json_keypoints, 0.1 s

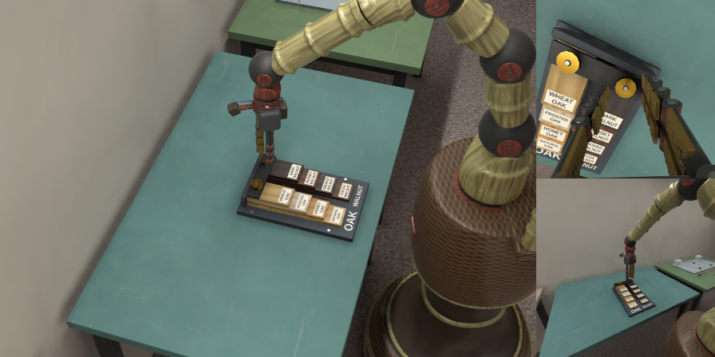R 594 -69 101, 1 0 -100, 18 -98 0, 44. Base. Camera 580 1215 1487, 1 -65 -76, -100 0 -1
{"arm": {"points": [593.2, -68.8, 221.3, 588.2, -36.9, 101.3, 599.7, -100.1, 101.2]}, "base": [0.0, 0.0, 0.000]}

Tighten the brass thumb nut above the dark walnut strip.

{"arm": {"points": [571.6, -66.2, 256.5, 570.8, -15.9, 135.7, 589.5, -118.4, 137.9]}}
